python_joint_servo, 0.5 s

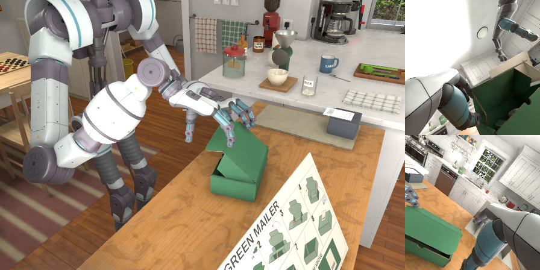R joints 35 37 -16 128 28 -89 29, 637 -230 222, 20 2 -98, 98 9 20, 119, tips 22 -13 152, 30 130 154, 6 130 155. L joints 18 26 -33 118 -28 -23 51, 656 14 134, 77 -32 -55, -51 21 -84, 40, tips 21 -28 153, 29 -88 156, 6 -88 155. Torso joints 552. Base. Camera 1015 -936 725, -42 74 -52, 88 48 -2
right.servo_j([0.619, 0.637, -0.271, 2.226, 0.488, -1.561, 0.499])
right.gripper.move(0.119)
right.move_thumb(0.022, -0.013, 0.152)
right.move_index(0.030, 0.130, 0.154)
right.move_middle(0.006, 0.130, 0.155)
left.servo_j([0.312, 0.455, -0.568, 2.062, -0.485, -0.408, 0.899])
left.gripper.move(0.040)
left.move_thumb(0.021, -0.028, 0.153)
left.move_index(0.029, -0.088, 0.156)
left.move_middle(0.006, -0.088, 0.155)
torso.move(0.552)
base.move(0.000, 0.000, 0.000)

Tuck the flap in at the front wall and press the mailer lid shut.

right.servo_j([0.818, 0.535, -0.396, 2.047, 0.566, -1.775, 0.486])
right.gripper.move(0.115)
right.move_thumb(0.022, -0.007, 0.153)
right.move_index(0.030, 0.125, 0.155)
right.move_middle(0.006, 0.126, 0.155)
left.servo_j([0.312, 0.455, -0.569, 2.064, -0.485, -0.409, 0.898])
left.move_thumb(0.022, -0.028, 0.153)
left.move_index(0.030, -0.087, 0.154)
